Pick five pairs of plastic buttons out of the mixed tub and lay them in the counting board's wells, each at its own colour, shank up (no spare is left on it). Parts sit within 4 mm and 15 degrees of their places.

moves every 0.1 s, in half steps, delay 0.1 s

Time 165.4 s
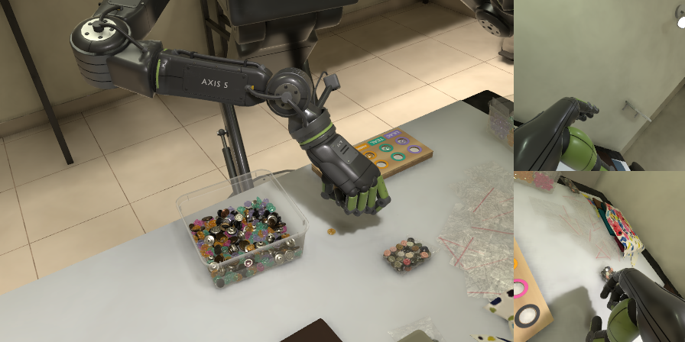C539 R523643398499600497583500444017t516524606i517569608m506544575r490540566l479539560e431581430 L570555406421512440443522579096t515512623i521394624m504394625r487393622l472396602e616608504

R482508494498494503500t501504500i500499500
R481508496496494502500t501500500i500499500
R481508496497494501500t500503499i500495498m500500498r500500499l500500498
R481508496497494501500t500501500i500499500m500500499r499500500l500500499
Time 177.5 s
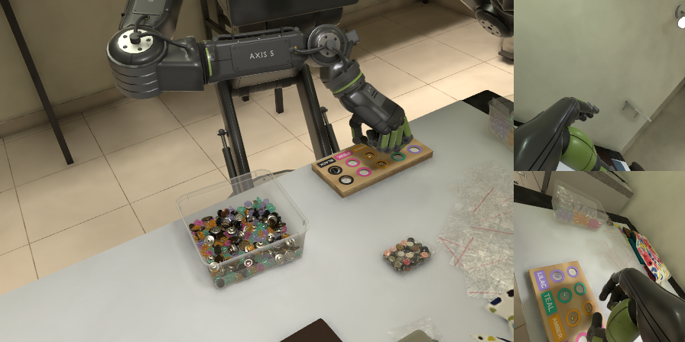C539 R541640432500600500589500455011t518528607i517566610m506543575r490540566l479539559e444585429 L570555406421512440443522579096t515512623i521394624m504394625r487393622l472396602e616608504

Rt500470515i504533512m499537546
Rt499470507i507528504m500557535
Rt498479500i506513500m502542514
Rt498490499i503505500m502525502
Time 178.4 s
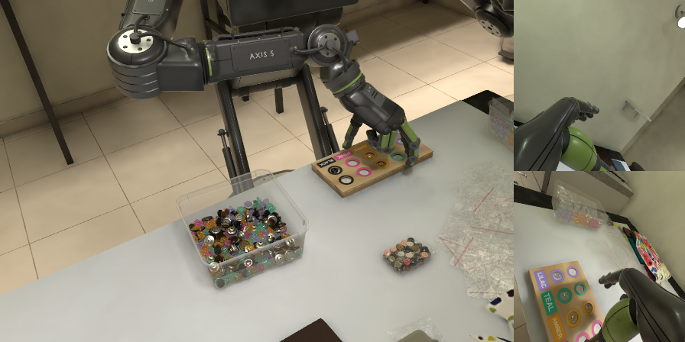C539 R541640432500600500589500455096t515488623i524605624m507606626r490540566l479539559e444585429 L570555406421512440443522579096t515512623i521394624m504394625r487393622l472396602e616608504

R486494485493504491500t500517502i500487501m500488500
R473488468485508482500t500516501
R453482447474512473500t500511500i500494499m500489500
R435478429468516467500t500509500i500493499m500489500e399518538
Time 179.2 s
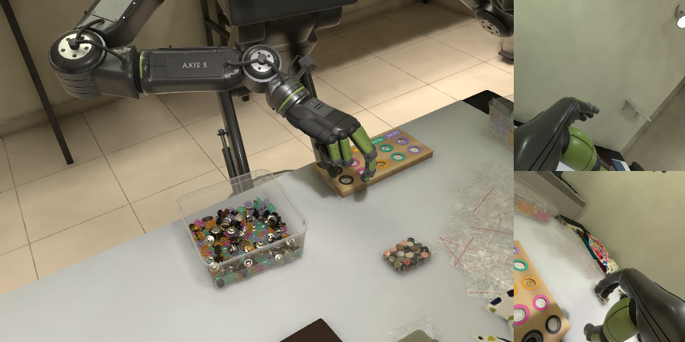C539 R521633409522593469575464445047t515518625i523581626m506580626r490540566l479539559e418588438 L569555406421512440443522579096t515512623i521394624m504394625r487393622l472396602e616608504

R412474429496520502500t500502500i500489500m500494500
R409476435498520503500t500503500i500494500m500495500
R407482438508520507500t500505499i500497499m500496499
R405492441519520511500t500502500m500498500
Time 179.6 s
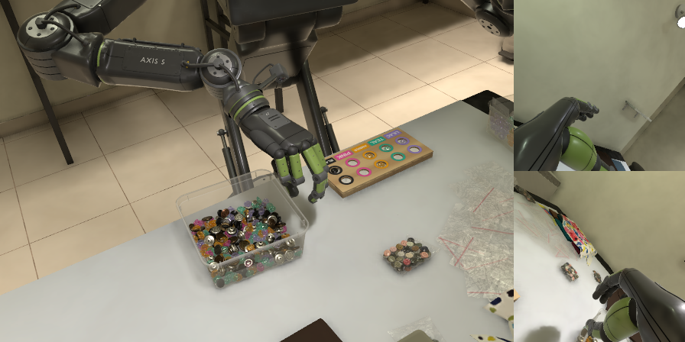C539 R504628395517592464568463437032t515523625i524569626m506571626r490540566l479539559e405582444 L569555406421512440443522579096t515512623i521394624m504394625r487393622l472396602e616608504

R401496444533520515500
R400498448543518514500
R418496458541514513500e496456495
R442496473533510508500e506470490
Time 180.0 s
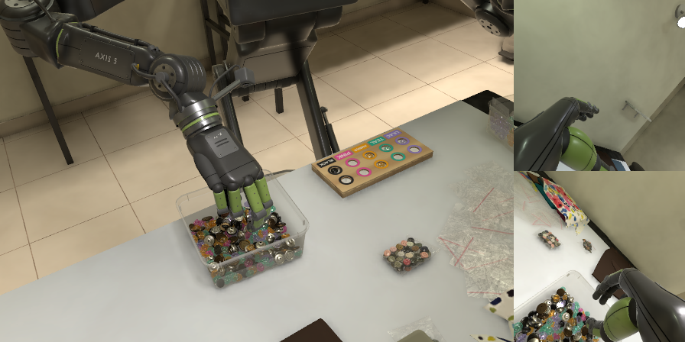C539 R479628382503599488559489420028t515525625i523569625m506568626r490540566l479539559e399572446 L569555406421512440443522579096t515512623i521394624m504394625r487393622l472396602e616608504

R471496490519506504500
hold
hold
hold
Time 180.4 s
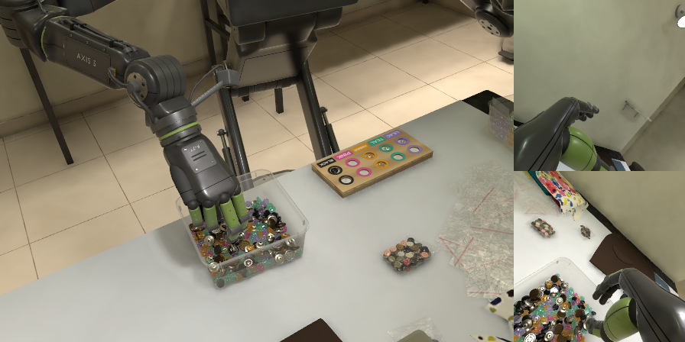C539 R474628380500600500557500418028t515525625i523569625m506568626r490540566l479539559e400568445 L569555406421512440443522579096t515512623i521394624m504394625r487393622l472396602e616608504

hold
R500498500
R500504504500494500500
R498514511500484500500
R493528519500470500500
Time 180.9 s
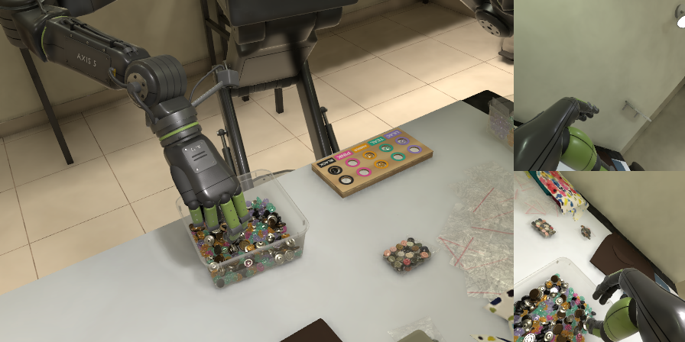C539 R474628380500600500558500419028t515525625i523569625m506568626r490540566l479539559e400568445 L569555406421512440443522579096t515512623i521394624m504394625r487393622l472396602e616608504

R493544528500454500500
R492548530501450498500
R493538524501460498500
R495522516498474499500
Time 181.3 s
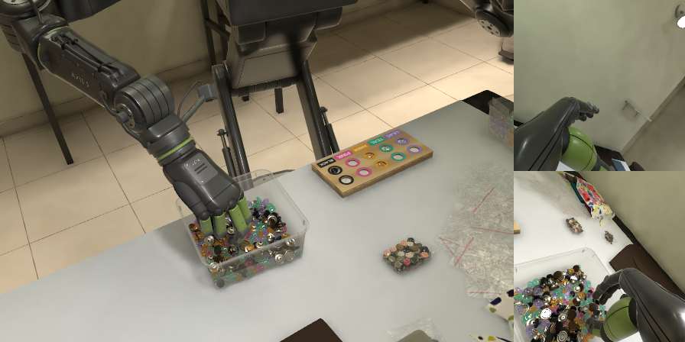C539 R472637385500600500579500439028t515525625i523569625m506568626r490540566l479539559e398571447 L569555406421512440443522579096t515512623i521394624m504394625r487393622l472396602e616608504

R499508509
hold
R502498501500500500500
hold
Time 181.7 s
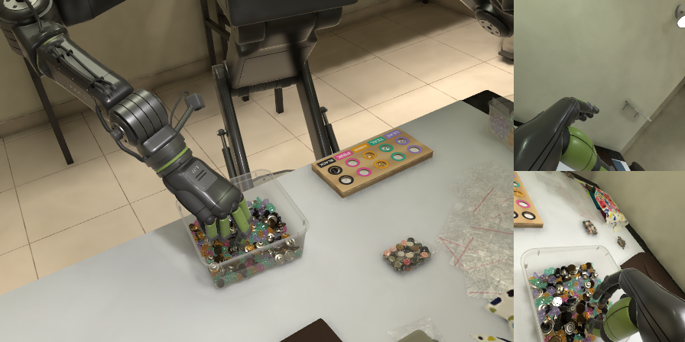C539 R472640387500600500586500449028t515525625i523569625m506568626r490540566l479539559e398573448 L569555406421512440443522579096t515512623i521394624m504394625r487393622l472396602e616608504

R499498502
R499500502500502500500t500506500i500497501m500494500
R501510503500506500500
R501518503500508500500t500506499i500496500m500494499
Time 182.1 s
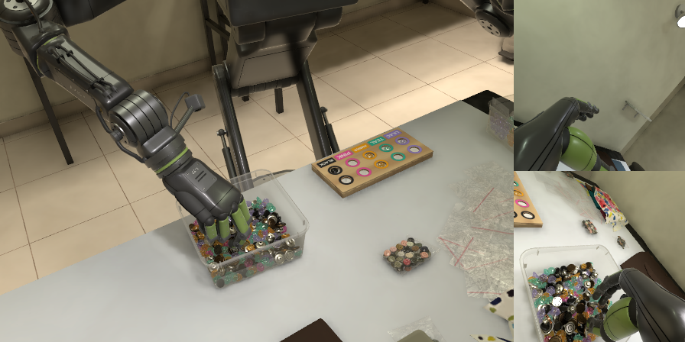C539 R472641386500600500586500448026t515526625i524568625m506567626r490540566l479539559e398573448 L569555406421512440443522579096t515512623i521394624m504394625r487393622l472396602e616608504

R501520503500508500500t500506500i500494500m500494500
R499518502500508500500i500494500m500495500
R501512503t500504500i500494500m500495500
R498510503t500498500i500493500m500501500
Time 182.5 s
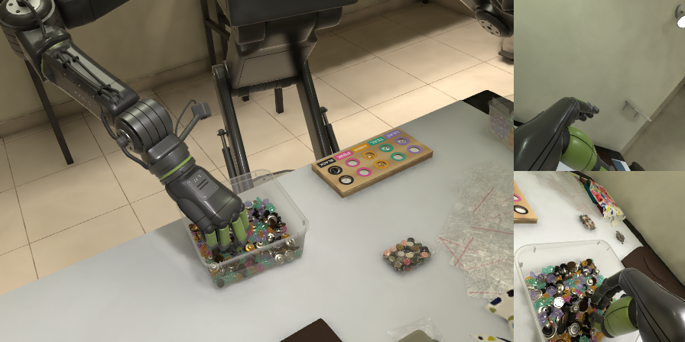C539 R472645386501600500582499443010t515534625i524562626m506558625r490540566l479539559e398574448 L569555406421512440443522579096t515512623i521394624m504394625r487393622l472396602e616608504

R497510505i500493499
R496510502i499491499
Rt500504499i499497499m500499500
R498506503t500509497i499497498m500497499r500500498l500500498
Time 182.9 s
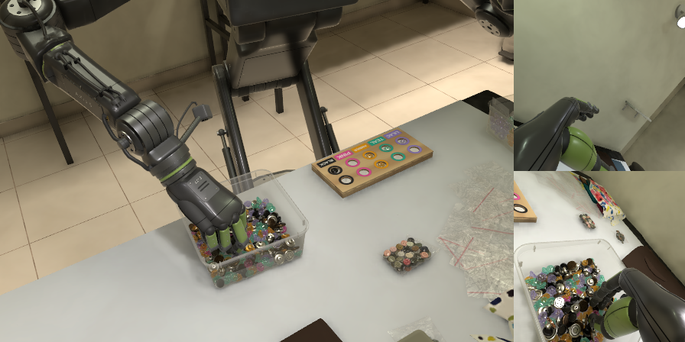C539 R472645386501600500582499443009t515532625i524554626m506558625r490540566l479539559e398575448 L569555406421512440443522579096t515512623i521394624m504394625r487393622l472396602e616608504

Rt501510497m500496499r500500497
R498502503t501507498r500500497l501500497
R498494503r500500497
R498482503r500500497l501501498
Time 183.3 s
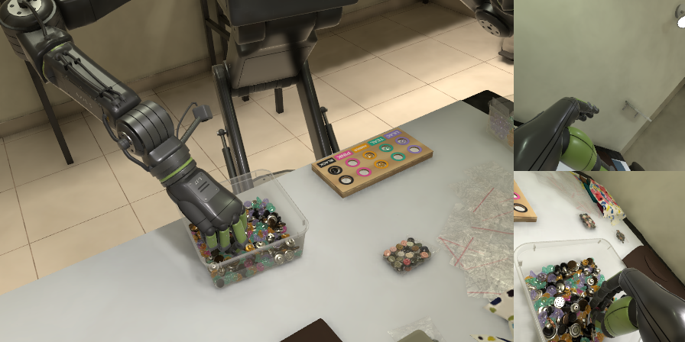C539 R472646386501600500582499443000t515539623i523552624m506556624r490540563l479539557e398575448 L569555406421512440443522579096t515512623i521394624m504394625r487393622l472396602e616608504

R499470502r500500497l500500498
R499462502r500500497l500500498e495478501
R501460503r500501498l500500498e495478501
R501468503r500501498l500501498
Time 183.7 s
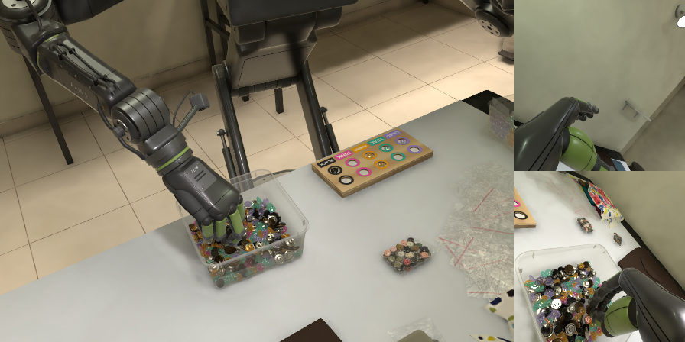C539 R472640386501600500582499443000t516540623i523552624m506555624r490540560l479540554e397572448 L569555406421512440443522579096t515512623i521394624m504394625r487393622l472396602e616608504

Rt499502500
R502494501r500501499l500501499
hold
Ri500499500m500498499r499501499
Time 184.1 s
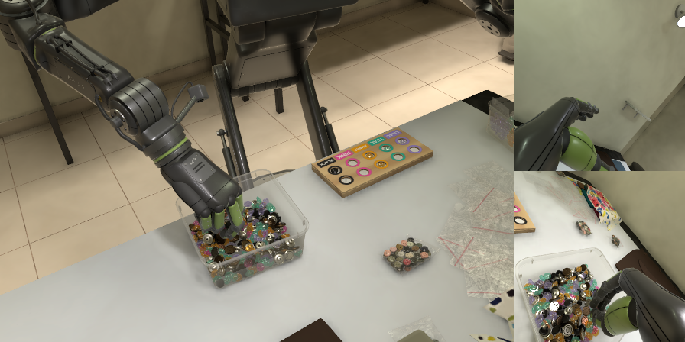C539 R472637387500600500582500443000t515540623i523552624m506555624r490541558l478541552e397571448 L569555406421512440443522579096t515512623i521394624m504394625r487393622l472396602e616608504

hold
Rt500502499
R502498504r500501500
hold
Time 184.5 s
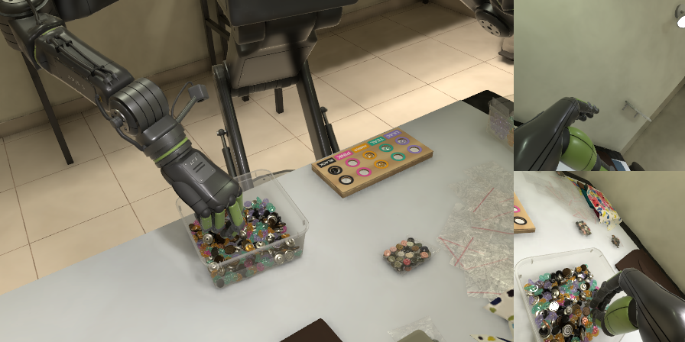C539 R472637387500600500582500443000t515540623i523552624m506555624r490542557l478541552e397571448 L569555406421512440443522579096t515512623i521394624m504394625r487393622l472396602e616608504

hold
hold
R514492504493490500500
R529488506482478499500t499501500
R546482509474464496500m500499500r500500501l500500501
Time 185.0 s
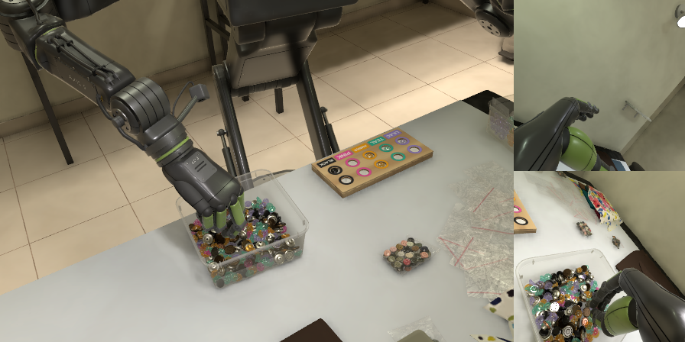C539 R473636387500600498584499445000t515540623i523552624m506555624r490543557l478541552e397571448 L569555406421512440443522579096t515512623i521394624m504394625r487393622l472396602e616608504

R561476510470454496500
R572472512470448499500t500501500r500499501
R575472514476444502500r500499501l501500501
R580478517484440504500
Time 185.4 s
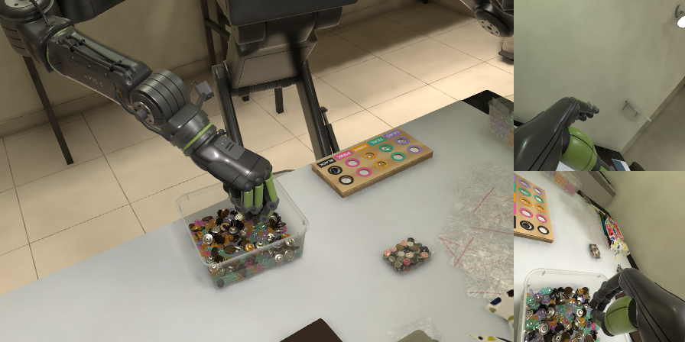C539 R486632388506597478596489476000t515540623i523552624m507555624r490542559l478541553e400572445 L569555406421512440443522579096t515512623i521394624m504394625r487393622l472396602e616608504

R584484519490438508500r500500501
R585498522494438510500l500499501e582506448
R585512522498438511500
R580528522505440515500
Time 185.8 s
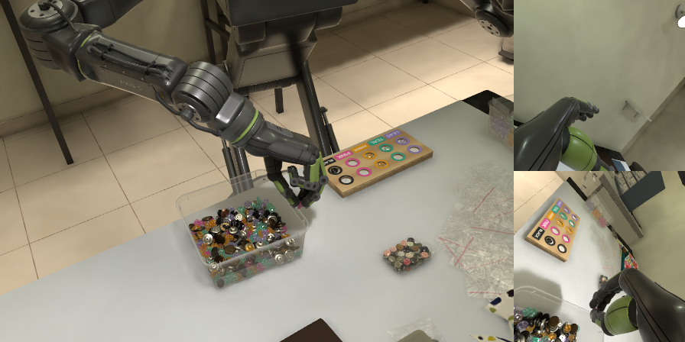C539 R504629391512596474597494522000t515540624i523552624m507555624r490542560l479541554e414574436 L569555406421512440443522579096t515512623i521394624m504394625r487393622l472396602e616608504

R575540523512444519500i500500501
R570540523520448521500
R565534520525454521500
R549532515519466516500i500499500
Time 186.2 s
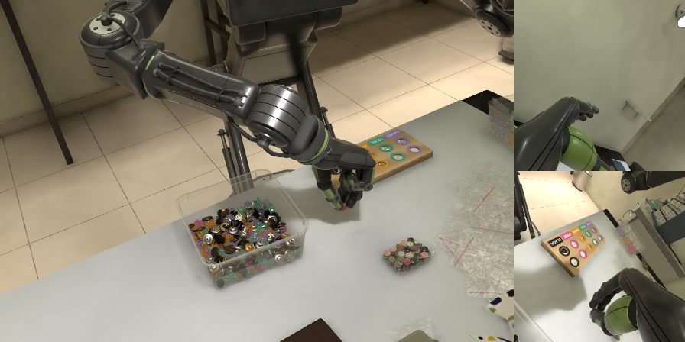C539 R521638397508599488579501561000t515540624i523552625m507555624r490542560l478540555e441579427 L569555406421512440443522579096t515512623i521394624m504394625r487393622l472396602e616608504

R531534511512478512500
R510532506506490506500t499502500m500498500
R501526503
R496516500
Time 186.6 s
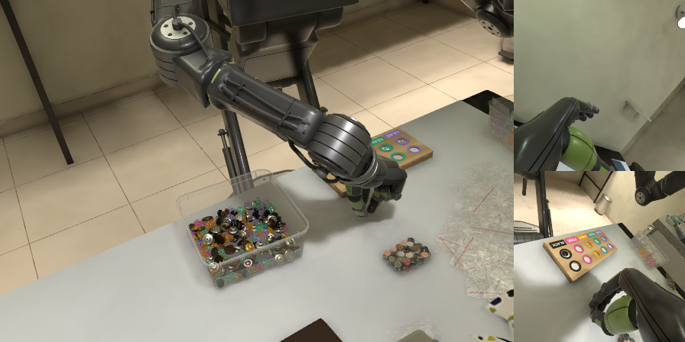C539 R529646400500600500567500575000t515539624i524551625m507555625r490542560l478540555e462582428 L570555406421512440443522579096t515512623i521394624m504394625r487393622l472396602e616608504

R497508501t500503499i500498499m499498499
R499504502
hold
hold
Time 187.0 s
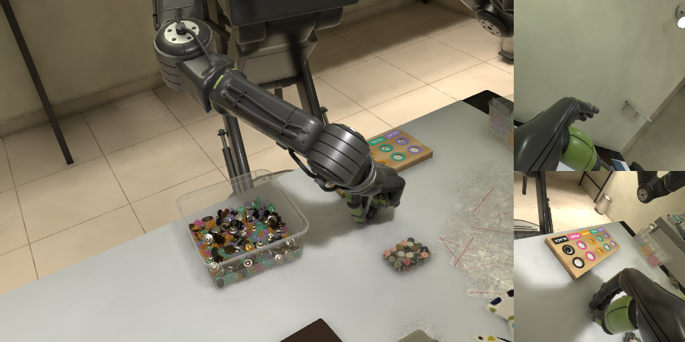C539 R529649400500600500567500574000t515540624i524550625m506555625r490542560l478540555e463583428 L570555406421512440443522579096t515512623i521394624m504394625r487393622l472396602e616608504

Rm500498499
hold
hold
hold
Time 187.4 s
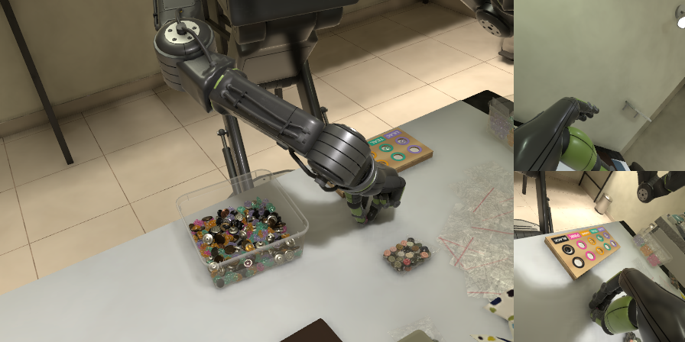C539 R529649400500600500567500574000t515540624i524550625m506554625r490542560l478540555e463583428 L570555406421512440443522579096t515512623i521394624m504394625r487393622l472396602e616608504

R495498501
Rt499502499
hold
hold
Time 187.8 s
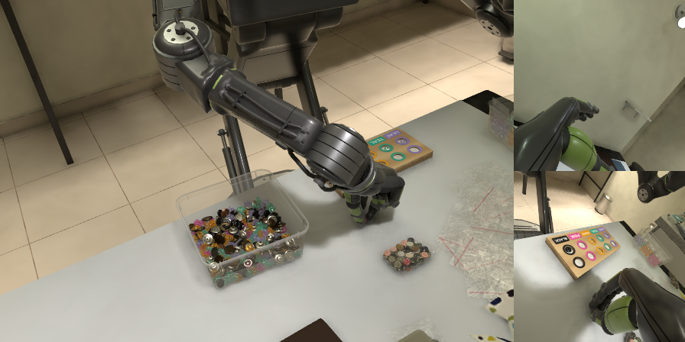C539 R528649400500600500567500574000t515540624i524550625m506554625r490542560l478540555e462583428 L570555406421512440443522579096t515512623i521394624m504394625r487393622l472396602e616608504

Rt500501500m500499500
Rt500501500i500500501m500499500
Rt500498500i500502500m500502500
Rt500496500i500504500m500504500
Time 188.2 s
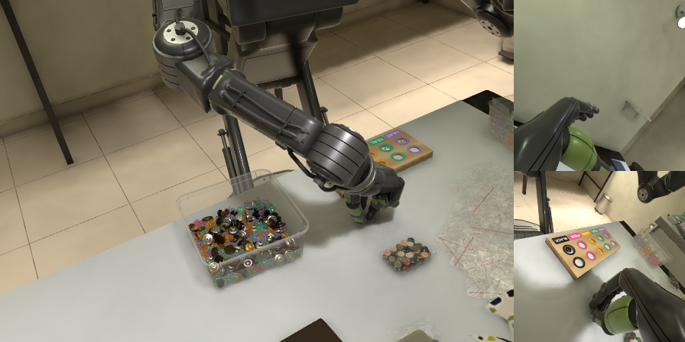C539 R528649400500600500567500574000t515540624i524551625m506555625r490542560l478540555e462583428 L570555406421512440443522579096t515512623i521394624m504394625r487393622l472396602e616608504

Rt500490500i501514501m500510500r500500501l500500501
Ri500512500r500499503l501499502
R499498502i500508500r500498503l501499503
Rt500497501r500499503
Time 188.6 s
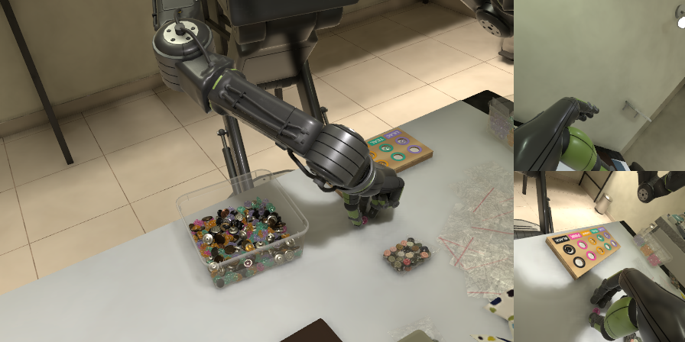C539 R528649400500600500567500574012t515533624i524560626m506562625r490541561l478540555e462584428 L570555406421512440443522579096t515512623i521394624m504394625r487393622l472396602e616608504

Rr500500502l500500502
Ri500501500r500500502l500500502
Rr500500502
hold
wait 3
